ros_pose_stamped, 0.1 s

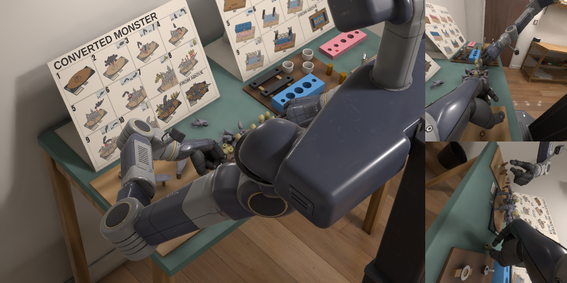R 411 -235 25, 56 -15 -82, 33 94 5, 0, tips 15 37 124, 16 57 125, 6 44 74, -10 40 66, -21 39 60. L 367 52 79, -69 -16 -70, -23 97 0, 13, tips 15 -27 125, 15 -67 126, 7 -44 74, -10 -40 66, -21 -39 60. Base. Camera -402 787 1345, 50 -46 -73, -66 -75 1
right_pose: {position: {x: 0.4106, y: -0.2350, z: 0.0248}, orientation: {x: 0.169, y: 0.938, z: -0.027, w: 0.303}}
right_gripper: {position: 0.0000}
right_thumb: {thumb_x: 0.0150, thumb_y: 0.0370, thumb_z: 0.1240}
right_index: {index_x: 0.0159, index_y: 0.0569, index_z: 0.1253}
right_middle: {middle_x: 0.0063, middle_y: 0.0436, middle_z: 0.0742}
right_ring: {ring_x: -0.0100, ring_y: 0.0398, ring_z: 0.0661}
right_little: {little_x: -0.0213, little_y: 0.0389, little_z: 0.0597}
left_pose: {position: {x: 0.3673, y: 0.0523, z: 0.0790}, orientation: {x: 0.106, y: -0.916, z: 0.045, w: 0.384}}
left_gripper: {position: 0.0135}
left_thumb: {thumb_x: 0.0151, thumb_y: -0.0267, thumb_z: 0.1247}
left_index: {index_x: 0.0150, index_y: -0.0667, index_z: 0.1256}
left_middle: {middle_x: 0.0066, middle_y: -0.0436, middle_z: 0.0738}
left_ring: {ring_x: -0.0097, ring_y: -0.0401, ring_z: 0.0661}
left_little: {little_x: -0.0210, little_y: -0.0391, little_z: 0.0597}
base: {forward: 0.0000, left: 0.0000, turn_left: 0.000}

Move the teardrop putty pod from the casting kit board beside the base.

right_pose: {position: {x: 0.4107, y: -0.2349, z: 0.0219}, orientation: {x: 0.169, y: 0.938, z: -0.027, w: 0.303}}
right_gripper: {position: 0.0001}
right_thumb: {thumb_x: 0.0148, thumb_y: 0.0364, thumb_z: 0.1240}
right_index: {index_x: 0.0156, index_y: 0.0567, index_z: 0.1253}
right_middle: {middle_x: 0.0063, middle_y: 0.0436, middle_z: 0.0741}
right_ring: {ring_x: -0.0100, ring_y: 0.0398, ring_z: 0.0660}
right_little: {little_x: -0.0209, little_y: 0.0388, little_z: 0.0598}
left_pose: {position: {x: 0.3673, y: 0.0524, z: 0.0790}, orientation: {x: 0.106, y: -0.916, z: 0.045, w: 0.384}}
left_gripper: {position: 0.0136}
left_thumb: {thumb_x: 0.0152, thumb_y: -0.0266, thumb_z: 0.1248}
left_index: {index_x: 0.0148, index_y: -0.0669, index_z: 0.1256}
left_middle: {middle_x: 0.0066, middle_y: -0.0436, middle_z: 0.0739}
left_little: {little_x: -0.0216, little_y: -0.0391, little_z: 0.0590}
